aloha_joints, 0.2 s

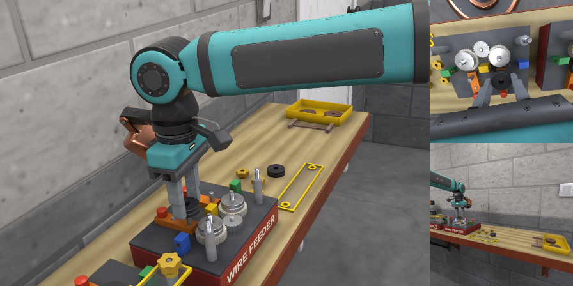R joints -5 -16 112 0 84 4, 492 40 986, 0 0 -100, -3 100 0, 40. Camera 177 509 1350, 43 -80 -42, -90 -43 -9
[-0.095, -0.278, 1.955, -0.004, 1.460, 0.065, 0.37]

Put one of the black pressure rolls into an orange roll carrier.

[-0.095, -0.278, 1.971, -0.005, 1.443, 0.067, 0.28]
